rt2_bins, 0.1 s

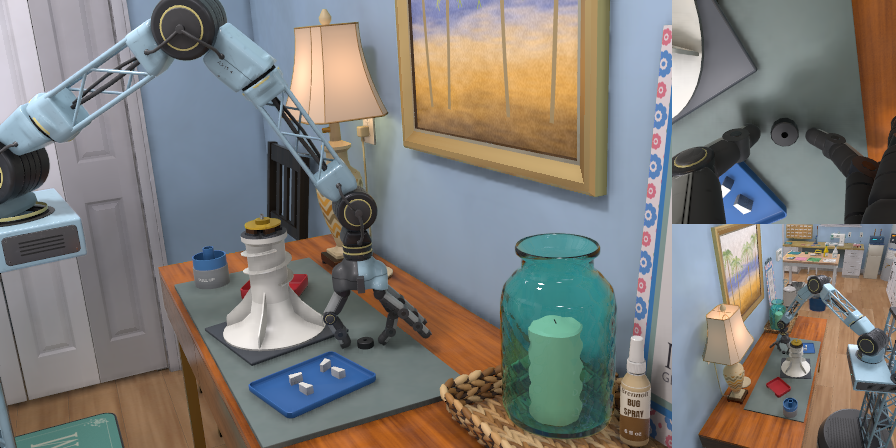R 646 -414 795, 0 0 -100, 88 -48 0, 55, tips 0 -41 175, 30 123 159, 0 37 177, -30 124 158. Camera -22 -1596 1414, 45 85 -26, 87 -49 -8

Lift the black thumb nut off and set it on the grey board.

0 128 128 128 128 128 128 200 128 133 127 128 125 131 128 121 126 128 125 130
